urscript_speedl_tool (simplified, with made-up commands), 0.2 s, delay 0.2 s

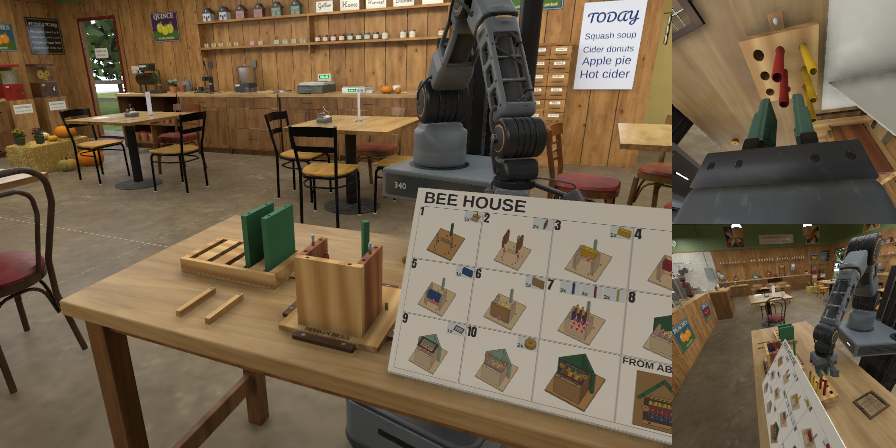R 311 321 808, 0 100 0, -42 0 -91, 23. Base. Camera 468, -1 33 94, 100 3 0

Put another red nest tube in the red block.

speedl(in_tool([0.001, 0.002, 0.024, 0.00, 0.00, 0.00]), a=5)
rq_move(192)
set_base([0.000, 0.000, 0.00])
